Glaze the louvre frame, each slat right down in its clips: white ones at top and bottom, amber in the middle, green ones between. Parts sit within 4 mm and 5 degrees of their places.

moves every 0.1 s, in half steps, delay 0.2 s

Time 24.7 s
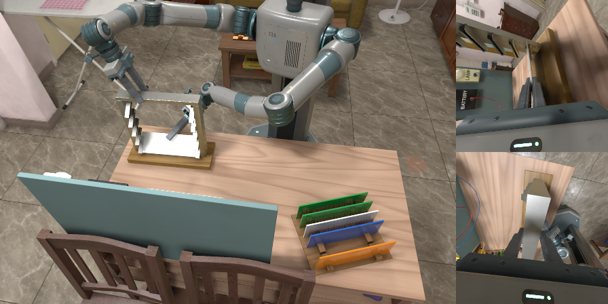C550 R415697485535594494515501599044e415657567 L426757487431545444509582556005e538707474

L500502491
L500496500
L502494504
L502492505
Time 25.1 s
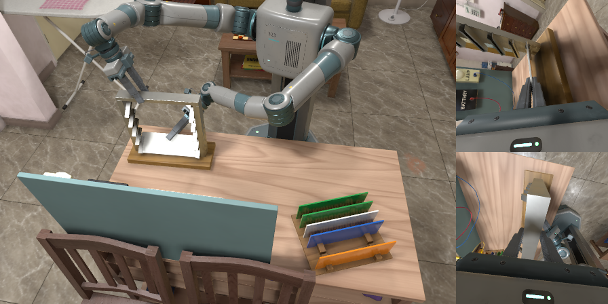C550 R415697485534594494515501599044e415657567 L426757487431546444509582556004e538707474

L502492505
hold
hold
L502492505500498500524
hold
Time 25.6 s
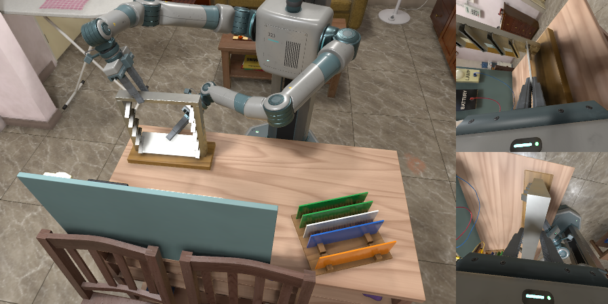C550 R415697485534594494515501599044e414656568 L426757487431546444509582556004e538707474

hold
hold
L504496509
L505482526
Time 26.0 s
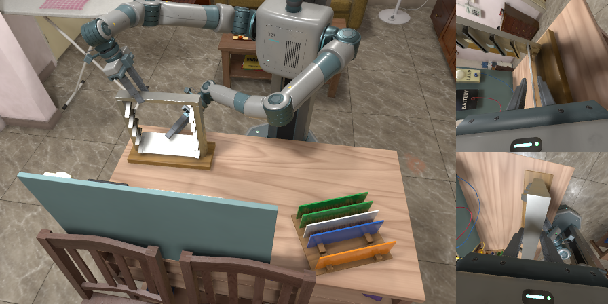C550 R415697485535594494515501599044e414656568 L427756488431545444508582556028e538707474

L513468544
L524460555502500499500e488476508
L551462552506498499500e503476492
L584466537511498500500
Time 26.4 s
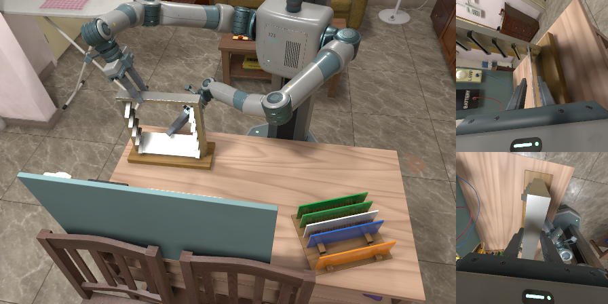C550 R415697485535594494515501599044e415656568 L427753491431546444508582556028e537705475

L615474517515496500500
L632482501517494499500
L636486485519494498500
L635490473519494498500
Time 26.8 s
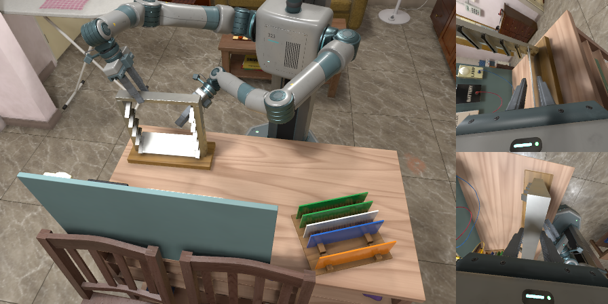C550 R415697485535594494515501599044e415657567 L440747499432549446508579561028e540702472

L633492460521494497500
L629494451521492497500e618504430
L625492442522492499500e630498433
L621492433522492499500e641496439
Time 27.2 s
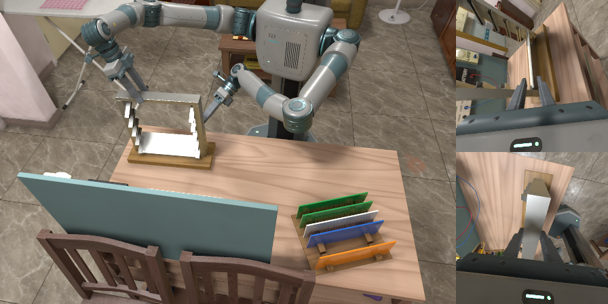C550 R415697485535594494515501599044e415657568 L463745495433555450506571570028e556703460

L617492424522492499500e657492443
L612492417521492497500
L606492413521492497500
L602492411521492497500
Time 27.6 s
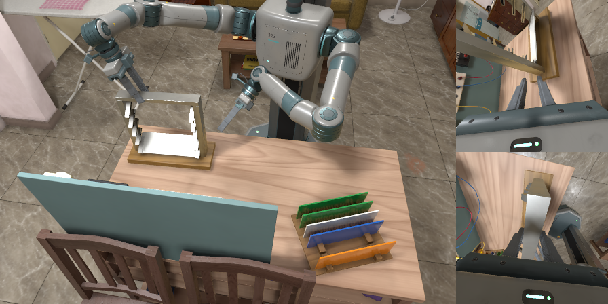C550 R415697485535594494515501599044e415657568 L484744484436562455503562579028e580702448

L600494410522492499500e677490489
L600494410522492499500e675484501
L599494408520492500500e672482513
L599496408520492500500e662484524
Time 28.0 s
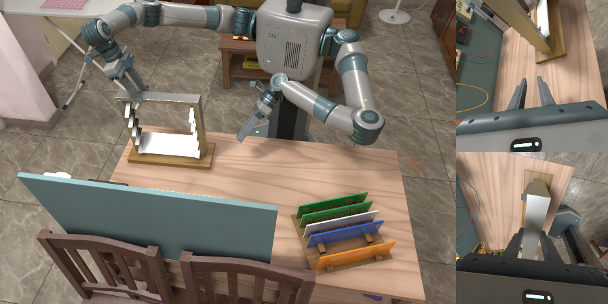C550 R415697485535594494515501599044e415657568 L503742468439568460500551586028e610700443

L599494408522492499500
L600498410522492499500
L600496410522492499500
L598496410519492498500
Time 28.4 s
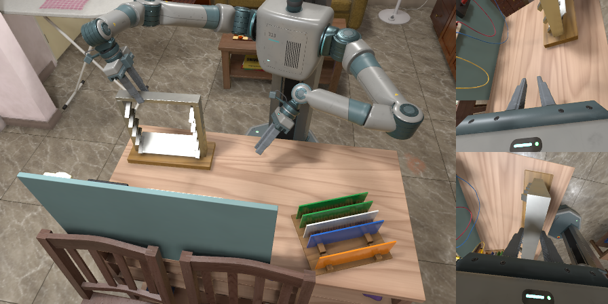C550 R415697485535594494515501599044e414657568 L520742452440573466496540592028e640697446

L598496410519492498500e596486545
L598496410519492498500e582484542
L600496410520492500500
L598496410520492500500
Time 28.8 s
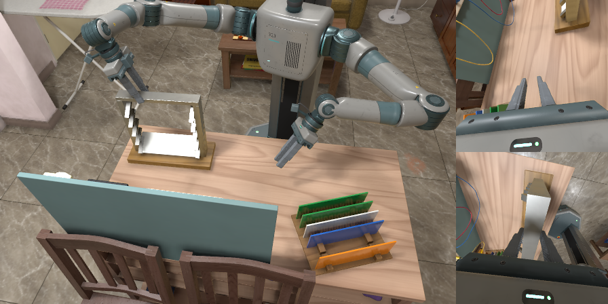C550 R415697485534594494515501599044e414657568 L538741436442577473492528596028e661695454

L598494410519492498500
L598496410517492499500
L598498410517492499500
L598500410517492499500
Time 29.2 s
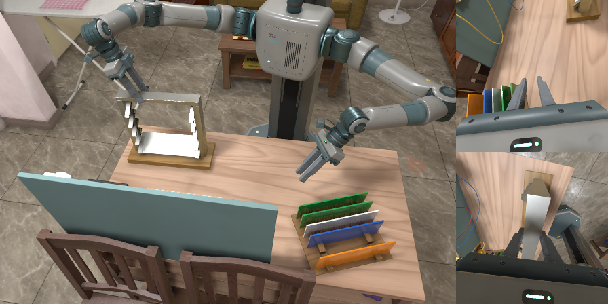C550 R415697485534594494515501599044e415657568 L555741420444580480488516598028e673694461

L590506416516494497500e503498501
L580512425514494498500e497498497
L562518442510496498500
L542526462506496499500
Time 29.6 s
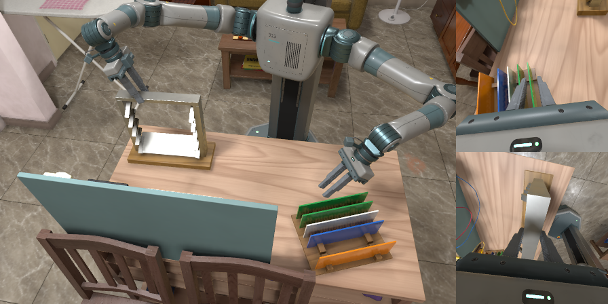C550 R415697485534594494515501599044e415657568 L573741404445582487483505599028e677694464

L522524479
hold
hold
L498500501
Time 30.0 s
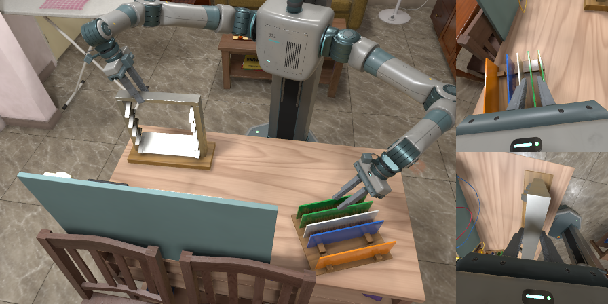C550 R415697485534594494515501599044e415657568 L582745395445583490482499598028e677695464

hold
hold
L499498503
hold
L497498503
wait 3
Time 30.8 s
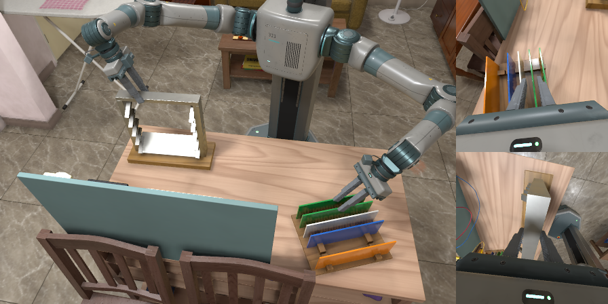C550 R415697485534594494515501599044e415657568 L582746395445583490481500598028e677695464

L499512503
L500526504501500497500
L500542504
L497546503
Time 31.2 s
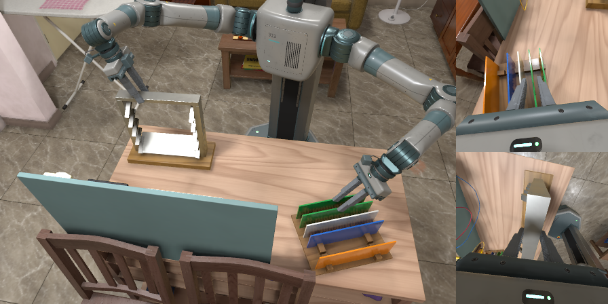C550 R415697485534594494515501599044e415657568 L582747395445583490481500598028e677695464

L499542503
L499536503
L499524503
L499518503
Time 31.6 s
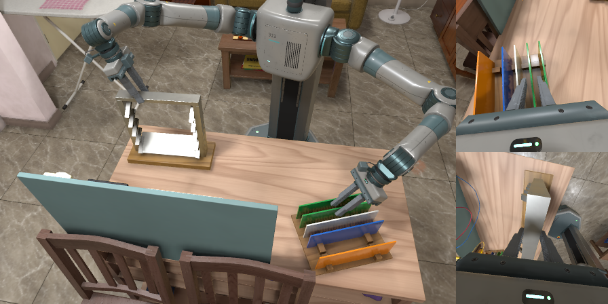C550 R415697485534594494515501599044e415657568 L582755395446584490481499598028e677698464

hold
hold
L498498501
L498498501500500500472
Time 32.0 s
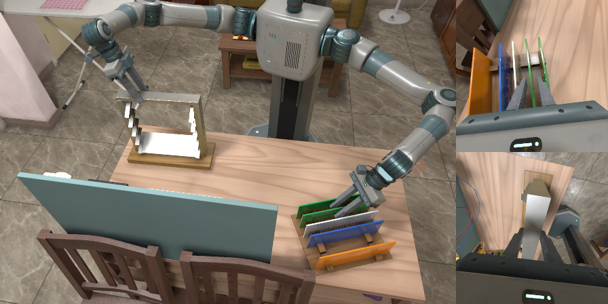C550 R415697485534594494515501599044e415657568 L582758396446584490481500598028e677699464

hold
hold
hold
L499486503
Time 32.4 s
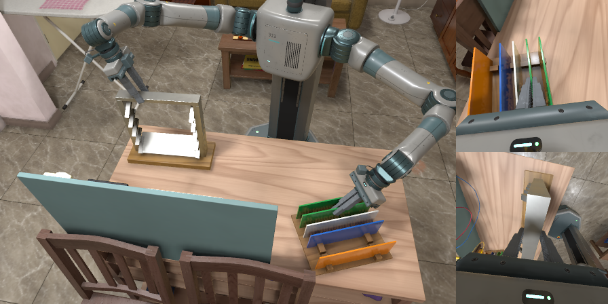C550 R415697485534594494515501599044e415657568 L582758395446584490481500598004e677699464

L499466503
L497434503
L495400502498500501500
L488380512496500502500
Re498506496 L474374525494502501500e494460496
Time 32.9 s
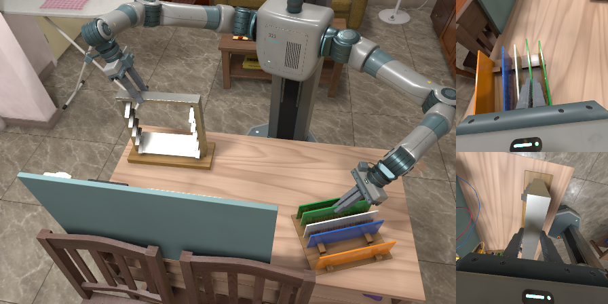C550 R415697485534594494515501599044e415657568 L582752395446584490481499598004e677698464

L454388545490506502500e493466494
L434410562486510502500e494470496
L419434580484512503500
L414452591484514503500
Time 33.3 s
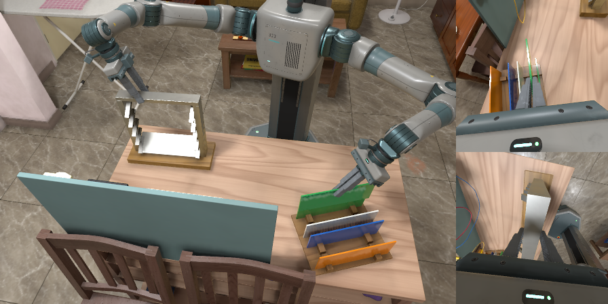C550 R415697485534594494515501599044e415657568 L577732400446583488483504598004e676692464

L412468598484516503500
L412480603486518502500
L413488604486518502500
L416492607487518501500e466492478
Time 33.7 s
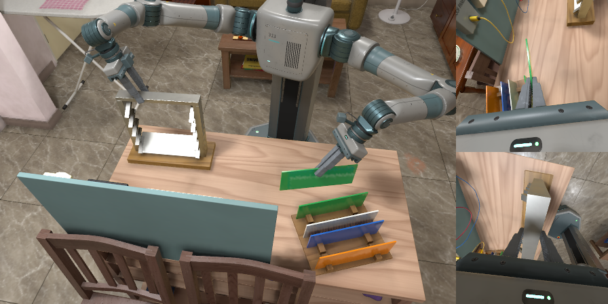C550 R415697485534594494515500599044e415657568 L562725416444581483491514599004e675689463

L419496608487518501500e458490475
L420498610489518500500e452490471
L423504611489520500500e444496468
L423504611489520500500e436496465
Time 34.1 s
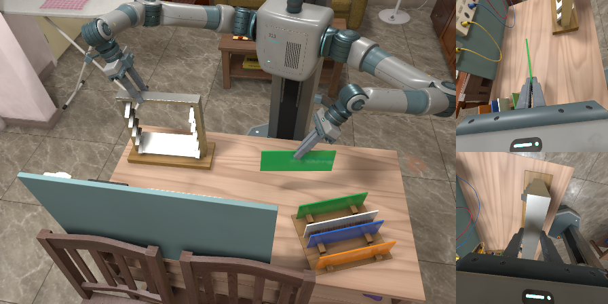C550 R415697485534594494515500599044e415657568 L547724434442579483501522598004e670688459

L423506611489520500500e425490464
L423506611489518500500
L419508608489518500500
L418506606487516501500
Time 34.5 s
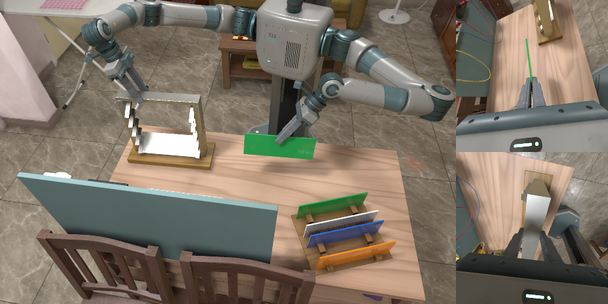C550 R415697485534594494515501599044e415657568 L534726453440578484512528595004e659686453

L412508603486514502500e367492463
L411506599485514500500e355486468
L404504593483512501500e340488475
L401502588481510502500e330490486
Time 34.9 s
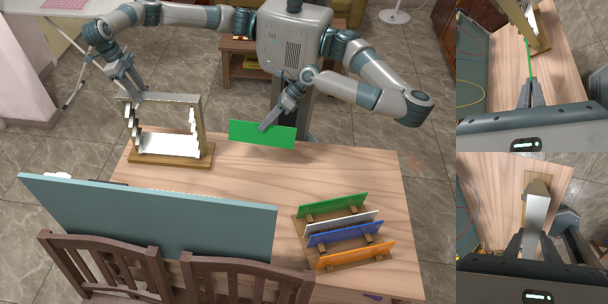C550 R415697485534594494515501599044e415657568 L519727471438577483520536591004e639685446

L396502581480508504500e325490499
L392500577479506503500e321486512
L389498569477502503500e321486525
L386496564477500503500e325486539
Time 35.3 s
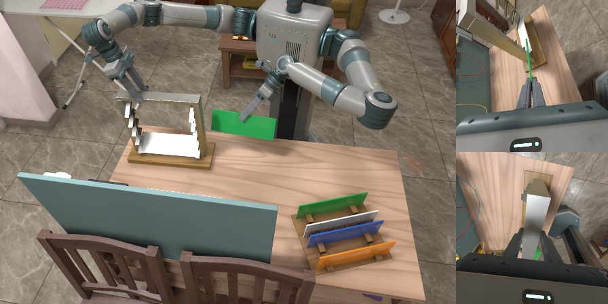C550 R415697485534594494515501599044e415657568 L501729486436574478525546585004e610682443

L383494557476498506500e336486549
L381492553476498506500e345486560
L380492549476496506500e352488570
L378490546476494506500e361490577
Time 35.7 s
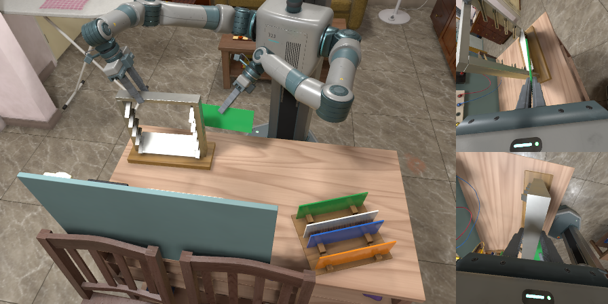C550 R415697485534594494515501599044e415657568 L481729497435569468524558578004e578679449

L378490541477492508500e371492584
L377490537475492509500e380496589
L378490530475492509500e393494589
L377494524477492508500
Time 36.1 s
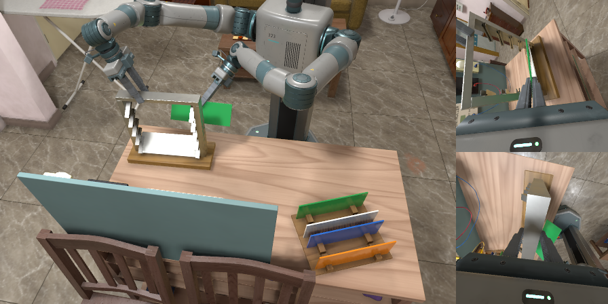C550 R415697485534594494515501599044e415657568 L459728505435562456518569570004e552677463

L387500511479492507500
L401508498483492505500
L427512484486494504500
L454516475491496504500
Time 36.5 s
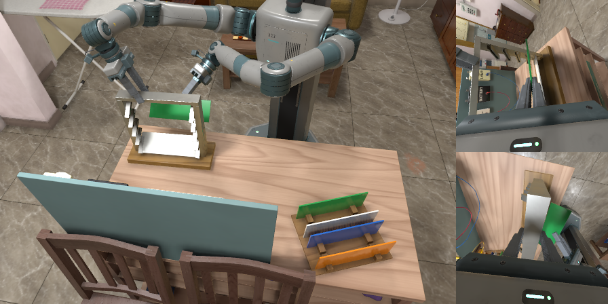C550 R415697485534594494515501599044e415657568 L437728509435552445512578561004e534677479

L478514475
L494506481
hold
hold
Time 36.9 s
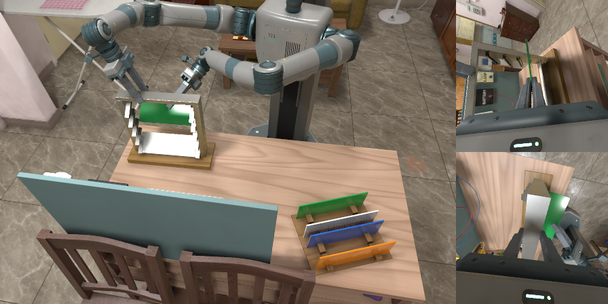C550 R415697485534594494515501599044e415657568 L429731506435549441509581557004e528680485

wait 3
L504498498
L505498498498500501500
hold
hold
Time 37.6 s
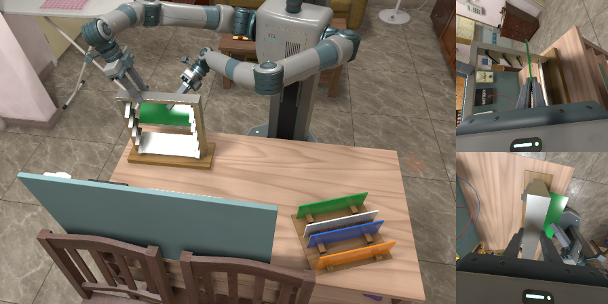C550 R415697485534594494515501599044e415657568 L429731505435549441509581557004e529680484

hold
L500502491496498502500
L498508481
L498514475
L499514472
